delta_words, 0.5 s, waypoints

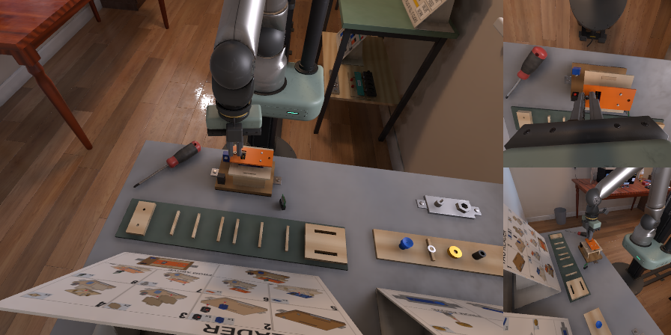R -25 494 414, 0 100 0, 100 0 6, 8. Camera 1359, 2 80 59, 100 -3 0

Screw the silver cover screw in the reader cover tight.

R right 0 ccw 67 open 15
